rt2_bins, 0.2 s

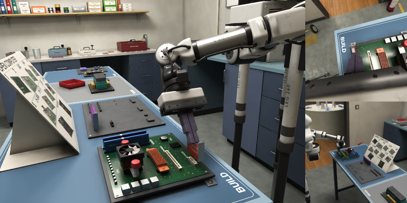R 606 375 77, -6 59 -80, 100 10 0, 0. Base. Camera 805 848 335, -21 -93 -30, -97 23 -5

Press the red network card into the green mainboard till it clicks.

0 128 130 126 120 127 129 254 128 128 128
